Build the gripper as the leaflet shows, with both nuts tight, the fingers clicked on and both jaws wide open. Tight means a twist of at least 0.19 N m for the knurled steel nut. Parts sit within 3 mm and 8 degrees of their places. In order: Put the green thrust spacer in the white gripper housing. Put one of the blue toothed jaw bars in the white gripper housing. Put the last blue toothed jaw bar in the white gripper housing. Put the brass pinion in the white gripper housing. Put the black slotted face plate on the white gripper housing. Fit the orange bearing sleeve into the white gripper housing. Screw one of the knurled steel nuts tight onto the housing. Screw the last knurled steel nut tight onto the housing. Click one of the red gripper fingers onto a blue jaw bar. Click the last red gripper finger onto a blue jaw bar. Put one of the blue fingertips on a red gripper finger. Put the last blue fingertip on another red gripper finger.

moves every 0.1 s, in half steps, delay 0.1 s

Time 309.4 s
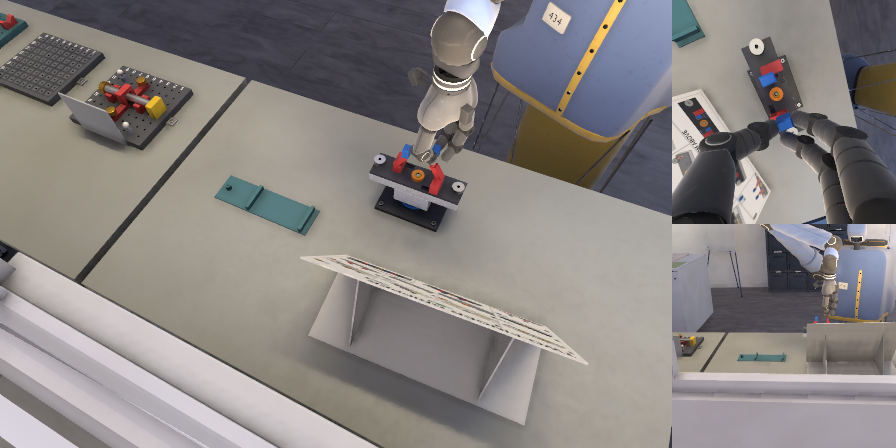C558 R539674396504600505580494560006t500483676i515518679m485505676e499558492

R504504500
R502506500
R502506500498500502500
hold
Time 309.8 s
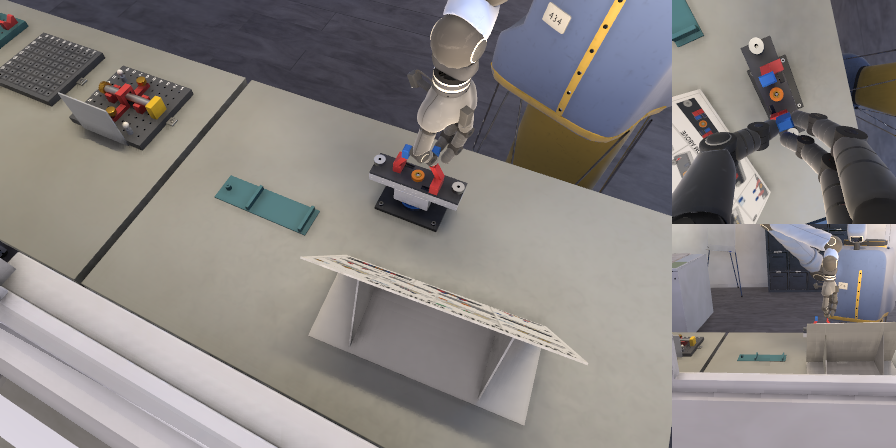C558 R539676396503600505580494560006t500483676i515518679m485505676e498558492

R504500500
hold
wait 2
R504498498
R504500498
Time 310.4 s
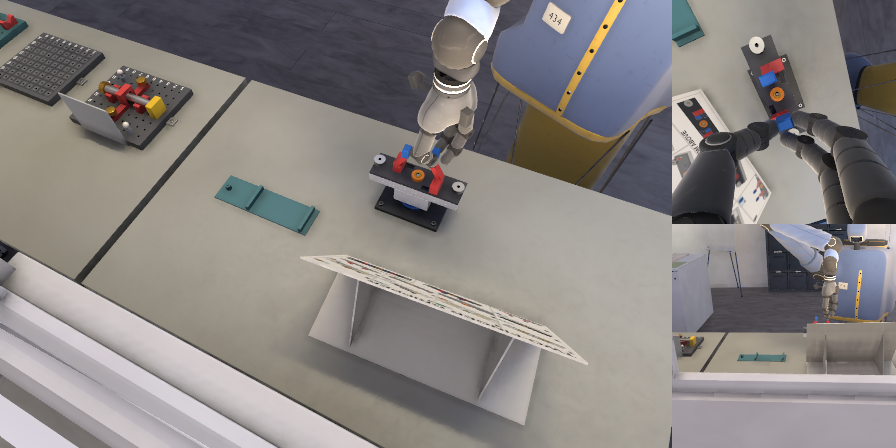C558 R539676396503600505580495560006t500483676i515518679m485505676e498558492

R504506498
R504512500
R502514500
R502512500498500500500
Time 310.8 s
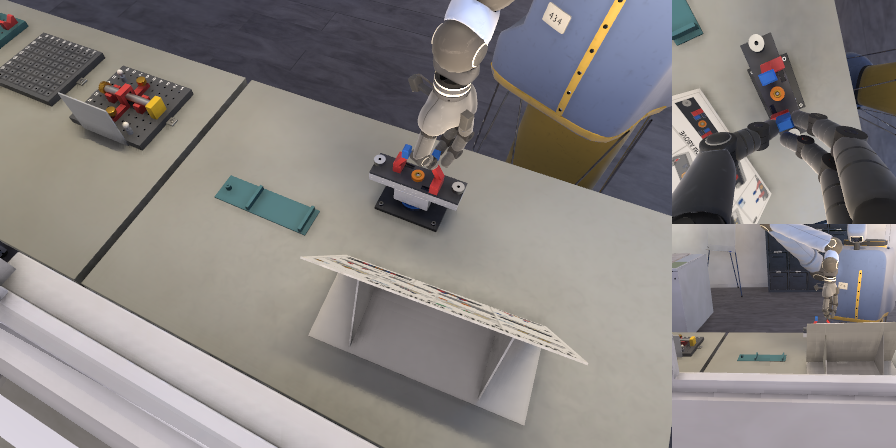C558 R540678395503600505580495560006t500483676i515518679m485505676e498560491

R504512500
R504512500
hold
hold
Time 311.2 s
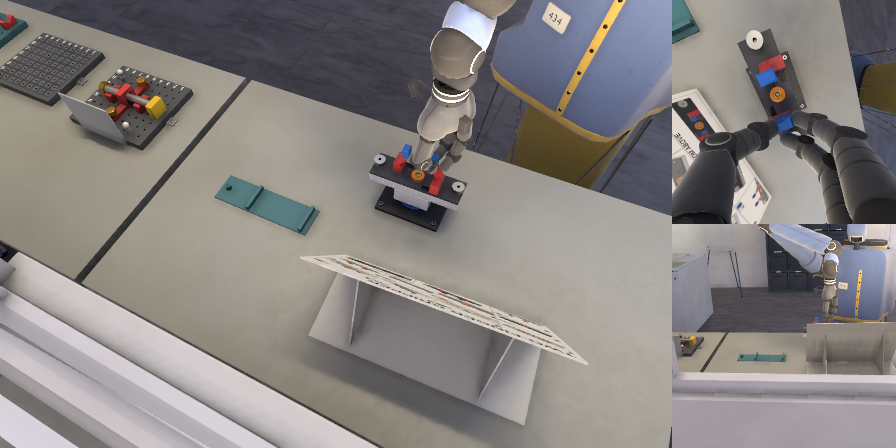C558 R540681395503600504580495560006t500484676i515518679m485505676e496561490

Rt500504498i500493498
Rt500501499i500498499
Rt500499500i500501500m500501500
Rt500498500i500502500m500503500
R502500500t500497500i500503500m500504500
Rt500496500i500504500m500505500
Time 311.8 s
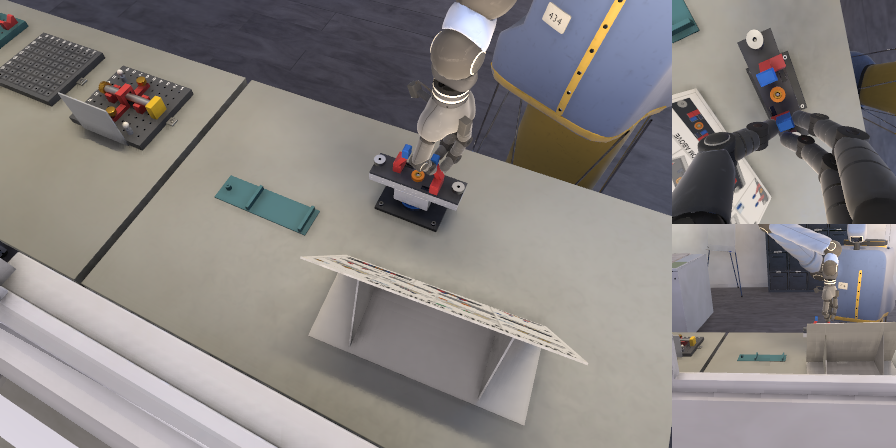C558 R540681395503600504580495560010t500482676i515520679m485507675e496562490

Rt500492500i500507499m500514501
Rt500494500i500504499m500514502
Rm500512502
hold
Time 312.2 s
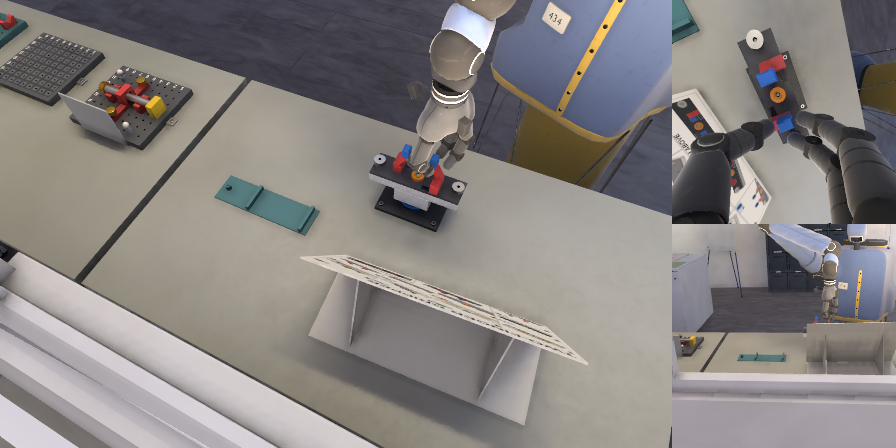C558 R540681395503600504580495560024t500475676i515525678m485518676e496562490

Rm500503501
Ri500499500
hold
Rm500501500
R504494500
R504476500
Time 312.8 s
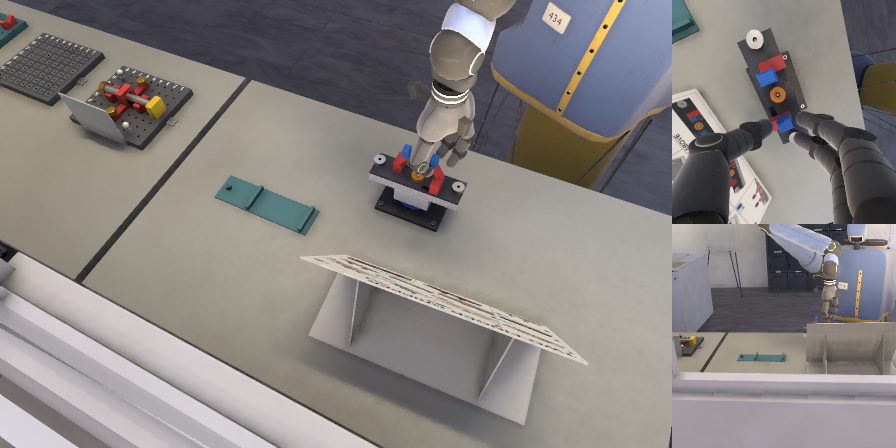C558 R540681395503600504580495560028t500474676i515525678m485525678e496561490

R506454503t500495500i500505500m500505500e512478515
R518428514t500486500i500513500m500513500e522464530
R534412528t500479500i500521500m500521500e525456541
R552416546t500479500i500521500m500521500e522460546
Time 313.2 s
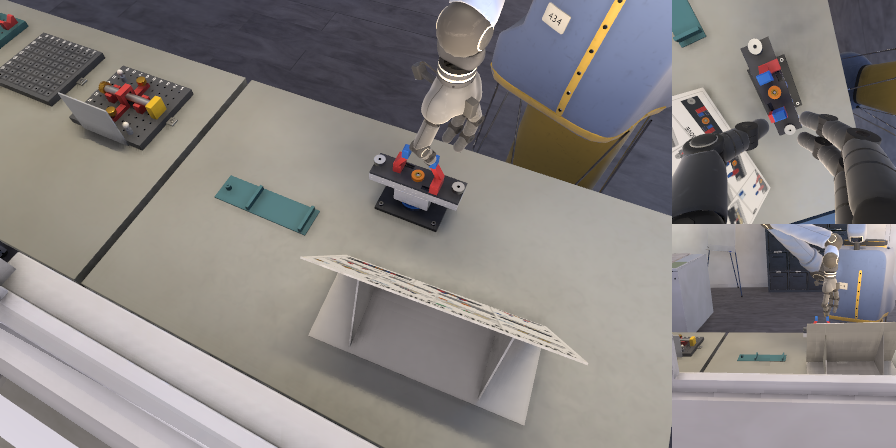C558 R543667399503600503580496560053t500461676i515536678m485536678e501554497

R563432557e518466546
R565450559t500494500i500507500e513474541
R563462553e508482535
R554476546e503490528
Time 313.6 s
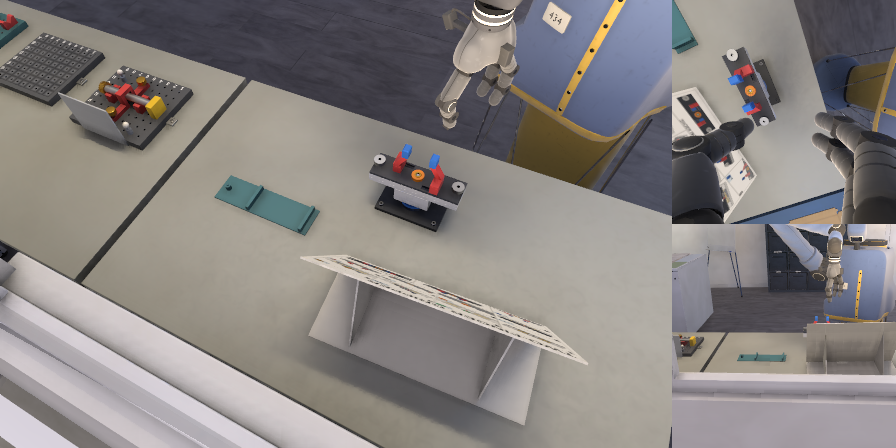C558 R555656410502600503580496560079t500448676i515550678m485550678e504548505

R545488537e500496520
R533496526
R522502515
R513504507
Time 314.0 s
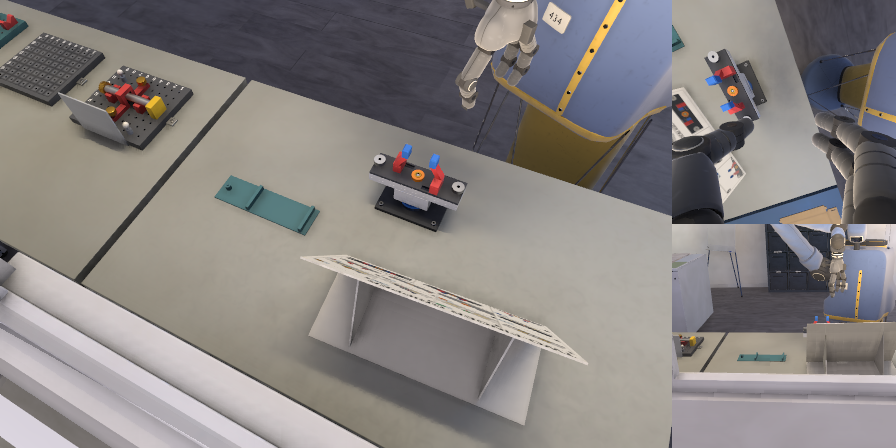C558 R563653417502600503580496560079t500448676i515550678m485550678e505546509

R506502501
hold
hold
hold
